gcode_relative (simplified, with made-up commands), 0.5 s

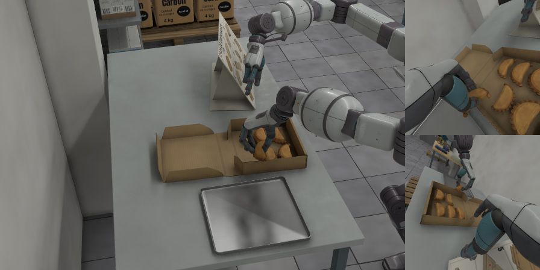R 712 -362 143, 12 19 -97, 53 82 22, 67, tips 21 -1 153, 22 118 154, 9 54 93. L 776 -29 106, -1 0 -100, -88 48 1, 19, tips 21 -37 153, 29 -76 155, 5 -76 155. Base. Camera 1153 1310 1195, -11 -79 -60, -98 17 -5

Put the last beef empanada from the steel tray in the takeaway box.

T1 G91 G1 X0.0 Y0.0 Z0.0 A0.0 B0.0 C0.0 S67.1
T2 G91 G1 X6.1 Y-48.1 Z-2.9 A0.0 B0.2 C22.2 S4.2
